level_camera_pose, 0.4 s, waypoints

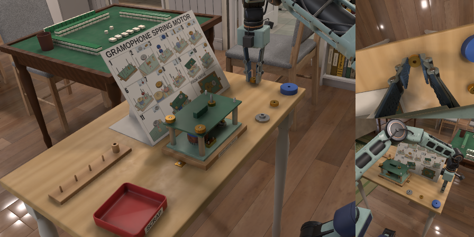R 218 582 1178, 2 100 0, 82 -1 -57, 25. Camera 611, -5 53 85, 100 10 0
R554645545502600500582499443025

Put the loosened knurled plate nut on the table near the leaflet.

R555647545502600501579499439018
